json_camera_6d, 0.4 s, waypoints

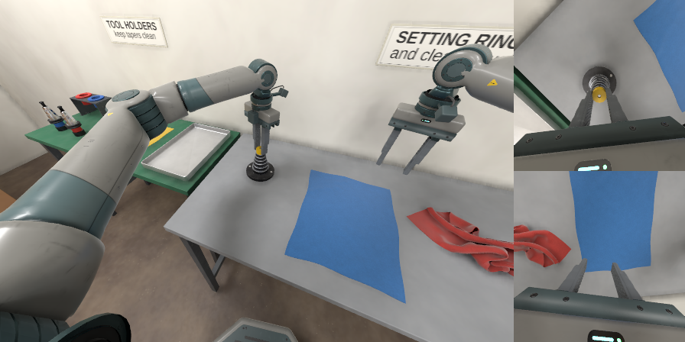R 406 -19 535, 0 73 68, -80 -41 44, 59. L 15 -86 691, 0 73 69, 63 53 -57, 31. Base. Camera 1352, 0 -73 -68
{"right": {"position": [0.406, -0.019, 0.535], "rotation": [-0.600, 0.546, -0.585, -0.800, -0.411, 0.437], "gripper": 0.059}, "left": {"position": [0.015, -0.086, 0.691], "rotation": [0.776, -0.432, 0.459, 0.631, 0.532, -0.565], "gripper": 0.031}, "base": [0.000, 0.000, 0.000]}

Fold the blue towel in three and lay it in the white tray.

{"right": {"position": [0.405, -0.019, 0.535], "rotation": [-0.600, 0.547, -0.584, -0.800, -0.411, 0.438], "gripper": 0.059}, "left": {"position": [0.015, -0.086, 0.691], "rotation": [0.789, -0.419, 0.449, 0.614, 0.540, -0.575], "gripper": 0.053}, "base": [0.000, 0.000, 0.000]}
